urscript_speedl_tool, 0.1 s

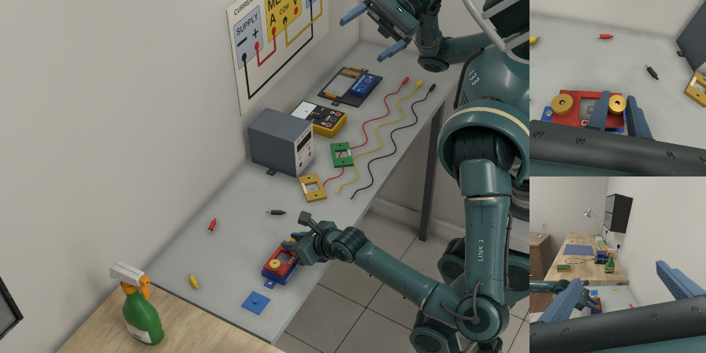R 155 757 1260, -75 7 -65, -62 -40 67, 110. L -36 1160 1033, -61 54 58, 68 -1 73, 25. Base. Camera 1214, -6 67 74, 100 9 0

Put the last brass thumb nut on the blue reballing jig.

speedl(in_tool([0.000, 0.000, 0.000, 0.00, 0.00, 0.00]), a=5) # right
rq_move(0) # right
speedl(in_tool([-0.004, 0.006, 0.010, 0.01, -0.13, 0.00]), a=5) # left
rq_move(163) # left
set_base([0.000, 0.000, 0.00])
